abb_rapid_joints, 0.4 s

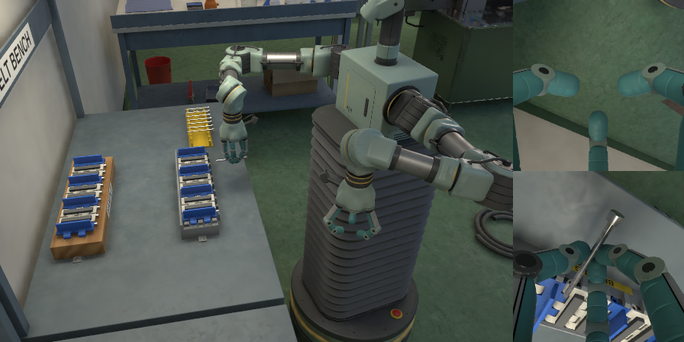R joints 90 29 -89 102 -126 111 138, 487 -108 100, 0 0 -100, 17 98 0, 4, tips 0 -17 147, 6 2 147, -6 2 148. L joints 123 79 -108 119 -121 124 -129, 361 419 192, 0 0 -100, -58 -81 -1, 36, tips 0 26 132, 23 -13 132, -22 -13 132. Torso joints 369. Base. Camera 847 1095 942, -28 -77 -58, -94 35 -1
T_ROB_R: MoveAbsJ [90.2,28.9,-89.2,102.4,-125.7,110.7,137.7], vmax, fine, tool0;
T_ROB_R: g_MoveTo 3.7;
T_ROB_R: Set_thumb [0.0,-17.2,146.6];
T_ROB_R: Set_index [6.0,1.6,147.4];
T_ROB_R: Set_middle [-5.9,1.7,147.9];
T_ROB_L: MoveAbsJ [122.9,79.1,-108.0,119.0,-121.2,123.6,-128.7], vmax, fine, tool0;
T_ROB_L: g_MoveTo 35.9;
T_ROB_L: Set_thumb [0.0,25.9,132.2];
T_ROB_L: Set_index [22.5,-13.0,132.2];
T_ROB_L: Set_middle [-22.3,-13.2,132.4];
Set_torso [368.6];
Set_base [0.0,0.0,0.0];

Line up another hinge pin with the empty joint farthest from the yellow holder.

T_ROB_R: MoveAbsJ [90.0,7.9,-89.1,81.9,-126.1,110.2,138.3], vmax, fine, tool0;
T_ROB_R: g_MoveTo 0.0;
T_ROB_R: Set_thumb [0.0,-14.0,145.1];
T_ROB_R: Set_index [-1.9,-1.2,143.6];
T_ROB_R: Set_middle [3.6,-1.8,142.9];
T_ROB_L: MoveAbsJ [122.9,79.1,-107.9,119.2,-121.2,123.6,-128.6], vmax, fine, tool0;
T_ROB_L: g_MoveTo 35.8;
T_ROB_L: Set_thumb [0.0,26.6,132.2];
T_ROB_L: Set_index [22.8,-13.1,132.3];
T_ROB_L: Set_middle [-21.9,-13.5,132.6];
Set_base [0.0,-0.1,0.0];
